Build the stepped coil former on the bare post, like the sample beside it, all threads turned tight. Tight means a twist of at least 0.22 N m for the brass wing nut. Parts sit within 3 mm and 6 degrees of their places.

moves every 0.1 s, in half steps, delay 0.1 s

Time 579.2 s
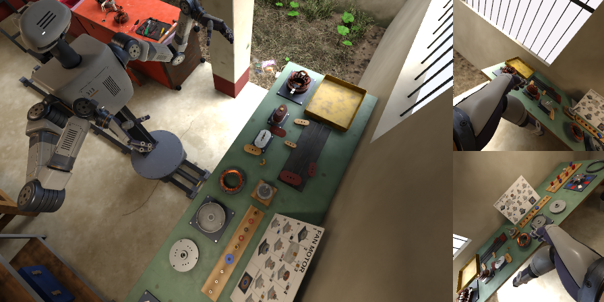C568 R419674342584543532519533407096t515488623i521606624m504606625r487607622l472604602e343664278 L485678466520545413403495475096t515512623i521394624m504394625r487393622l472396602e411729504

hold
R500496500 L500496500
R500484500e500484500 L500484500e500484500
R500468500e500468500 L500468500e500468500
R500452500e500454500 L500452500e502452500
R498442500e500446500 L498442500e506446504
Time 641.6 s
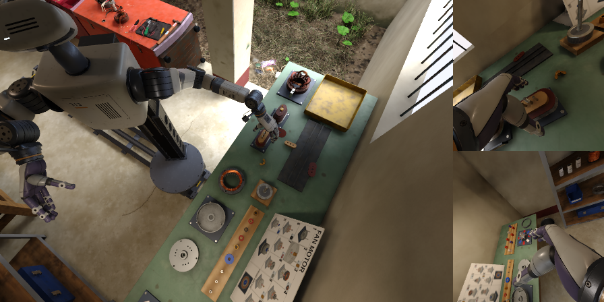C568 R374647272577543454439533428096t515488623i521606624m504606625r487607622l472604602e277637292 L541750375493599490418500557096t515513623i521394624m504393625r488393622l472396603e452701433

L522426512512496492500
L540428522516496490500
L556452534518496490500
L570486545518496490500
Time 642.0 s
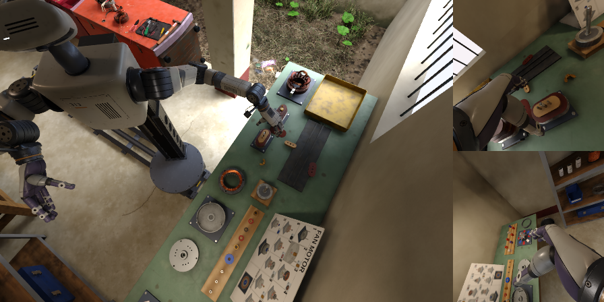C568 R374647272577543454439533428096t515488623i521606624m504606625r487607622l472604602e277637292 L547736380499600499416500555096t515513623i521394624m504393625r488393622l472396603e458695436

L572522547518494490500
L570552543520494488500
L554574530518494488500
L538586522518496490500
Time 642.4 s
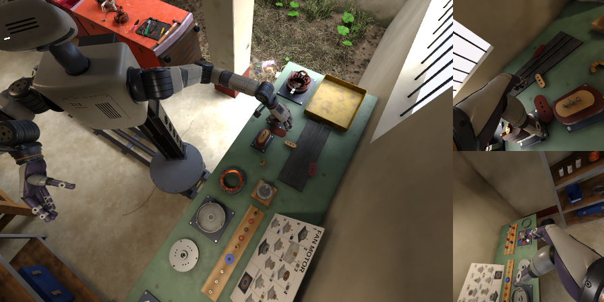C568 R374647272577543454439533428096t515488623i521606624m504606625r487607622l472604602e277637292 L559742387505599510414499552096t515513623i521394624m504393625r488393622l472396603e463694435

L522578512514496492500
L510558506510498494500
L502536502
L500518502502500498500
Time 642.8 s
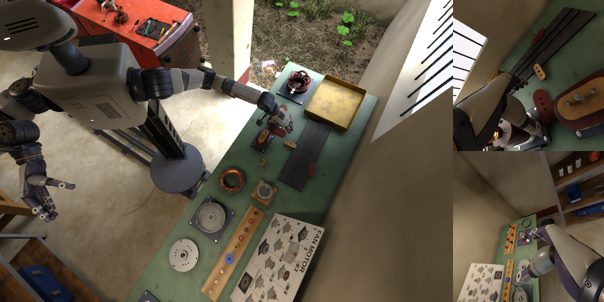C568 R374647272577544454439533428096t515488623i521606624m504606625r487607622l472604602e277637292 L564755390509598518413499550096t515513623i521394624m504393625r488393622l472396603e465699429

hold
L500500500
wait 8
Li499500500m500505501r500501500
Li497500500m500528496r500519501l500505502
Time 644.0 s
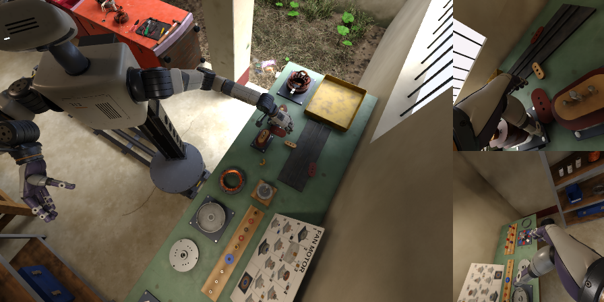C568 R374647272577543454439533428096t515488623i521606624m504606625r487607622l472604602e277637292 L564756390510598519413499550096t515513623i521394624m504393625r488393622l472396603e465700429

Li496500500m501554477r500550489l503531506
Li495500499m502554459r502564460l507559489
Li497500500m502533455r502545449l507558460
Lr502518459l503533453
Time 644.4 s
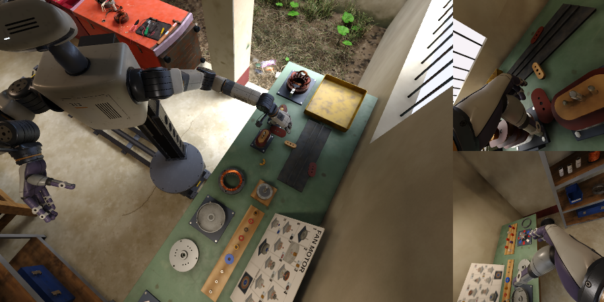C568 R374647272577543454439533428096t515488623i521606624m504606625r487607622l472604602e277637292 L564756390510598519413499550074t515513623i516396624m505451595r489453599l477443603e465700429

Lm501502487
Lr501500496l500498488
Lr500500498
L500508500r500500496l501499498
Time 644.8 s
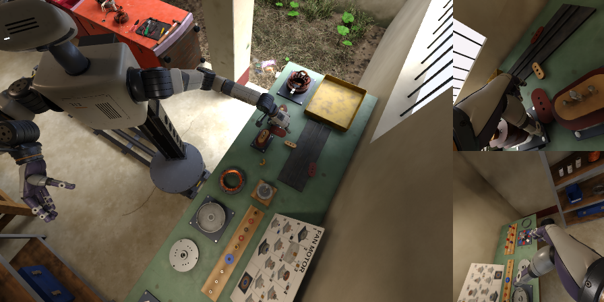C568 R374647272577543454439533428096t515488623i521606624m504606625r487607622l472604602e277637292 L564756390510598519413499550072t515513623i516394624m506456575r490460570l478462562e465700429

L500516502
L502530504r500500498
L502538504
L502540502
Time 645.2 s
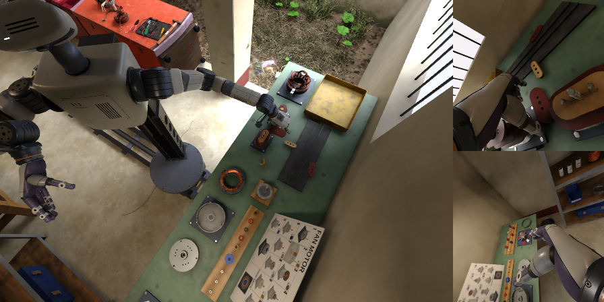C568 R374647272577543454439533428096t515488623i521606624m504606625r487607622l472604602e277637292 L564760391510598519413499550072t515513623i516394624m506456575r490460566l479461560e465701428

L502534502
L502524502
L502516502
hold
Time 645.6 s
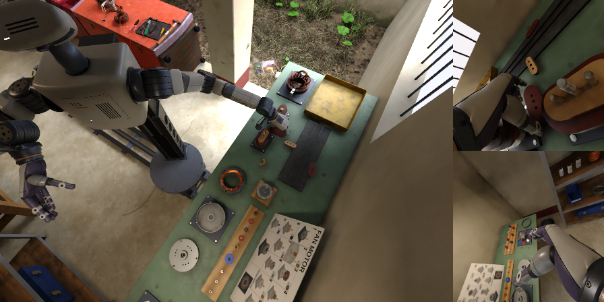C568 R374647272577543454439533428096t515488623i521606624m504606625r487607622l472604602e277637292 L564766391510598519413499550072t515513623i516394624m506456575r490460566l479461560e465702426

hold
hold
L500502500500500498500
hold
L498504500
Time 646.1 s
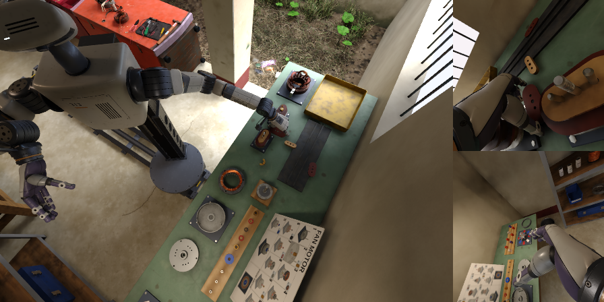C568 R374647272577543454439533428096t515488623i521606624m504606625r487607622l472604602e277637292 L564766391510598519413499550072t515513623i516394624m506456575r490460566l479461560e465702426

hold
hold
hold
Lt500490502i500505502
Li500511502
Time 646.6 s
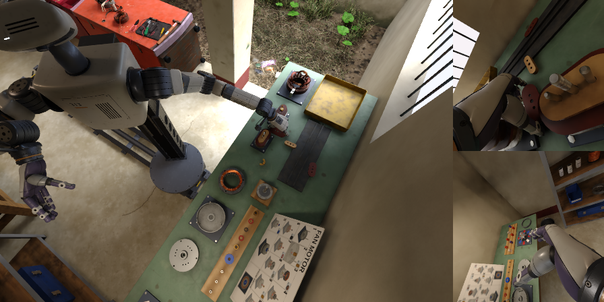C568 R374647272577543454439533428096t515488623i521606624m504606625r487607622l472604602e277637292 L564767391511598519413500550072t515513623i516394624m506456575r490460566l479461560e464703426

Lt500491501i500509501
Lt500495501i500506501r500500499
Lt500485503i500512503m500500497r500500497l500500498
Lt500476503i500521504
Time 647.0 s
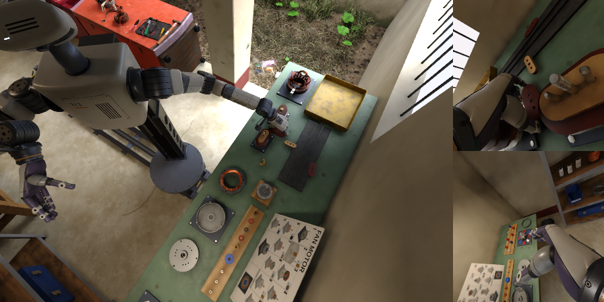C568 R374647272577543454439533428096t515488623i521606624m504606625r487607622l472604602e277637292 L564767391511598519413500550065t515508624i516399624m506456575r490460566l479461560e464703426

L500498500t500474503i500524504m500500497r500500497l501500497
L502496498t501474502i500525503m500500497r500500497
L504492494i501525503m500500497r500500497l501499497
L508484486m500500497r500500497
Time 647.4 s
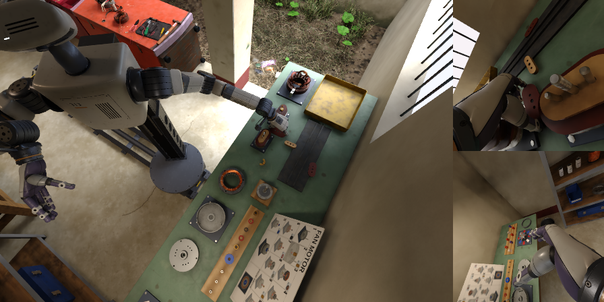C568 R374647272577543454439533428096t515488623i521606624m504606625r487607622l472604602e277637292 L564767391511598519413500550063t515506624i515399625m506456571r490460563l479461557e464703426

L510476480m500500497r500500497l500500498
L508462480m500500497r500499497l500500498
L506450486
L504438492m500500497r500499498l500499498
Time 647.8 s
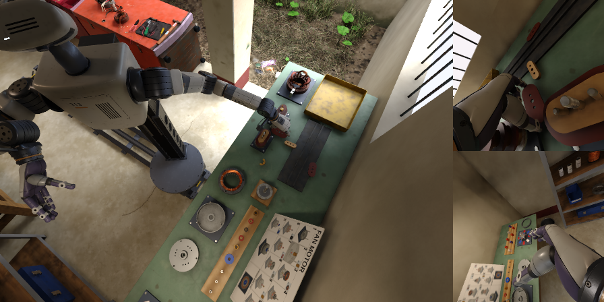C568 R374647272577543454439533428096t515488623i521606624m504606625r487607622l472604602e277637292 L566762388511598519413500550063t515506624i515400625m507456567r490460559l479460554e466702425

L504432494
L504438496
L502454498m500499498r500499499l500499498
L500468498498498500500
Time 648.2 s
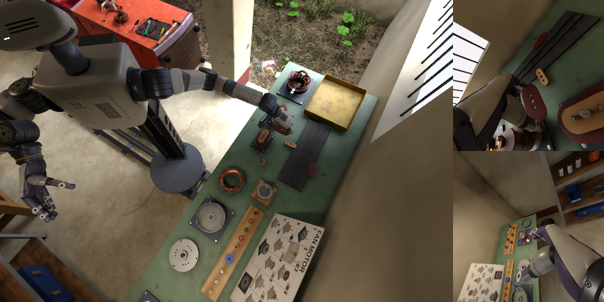C568 R374647272577543454439533428096t515488623i521606624m504606625r487607622l472604602e277637292 L566749387511598519413500550063t515506624i515400625m507456564r490459557l478459552e468698429

L498476500498492500500
L496476500496482500500r499499499
L492474498496472502500
L486472494496466502500
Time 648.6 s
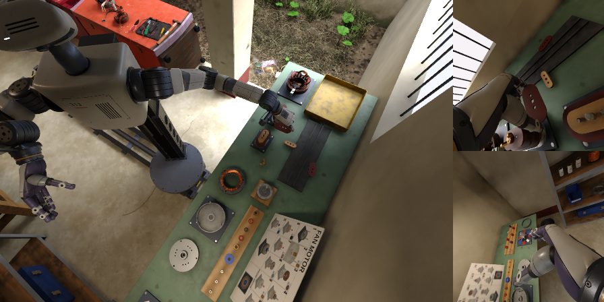C568 R374647272577543454439533428096t515488623i521606624m504606625r487607622l472604602e277637292 L566745387510598518411501545064t515506624i515400625m507455563r490458557l478458551e468698429

L482476492496462502500
L478480490494458502500
L476482490494458502500
L476484490494458502500
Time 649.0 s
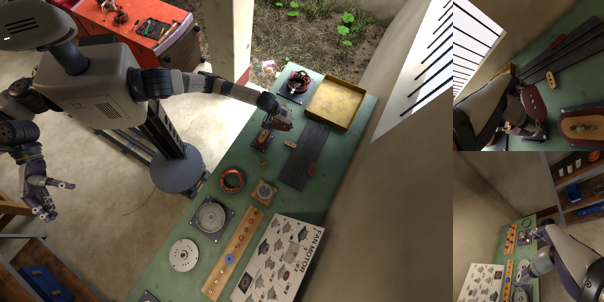C568 R374647272577543454439533428096t515488623i521606624m504606625r487607622l472604602e277637292 L562740385504599515402501519064t515506624i515400625m507455563r490458556l478458551e465704423

L474484490494458500500
L474486490494458500500
L472488490494458500500
L472490490494458500500
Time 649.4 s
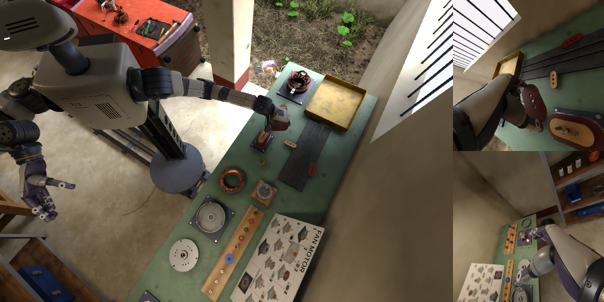C568 R374647272577543454439533428096t515488623i521606624m504606625r487607622l472604602e277637292 L558737383501599512400501495064t515506624i515400625m507455563r490458556l478458551e464708419

L472490488494458500500
L472490488494460500500
L470490488494460498500
L470492490494458498500
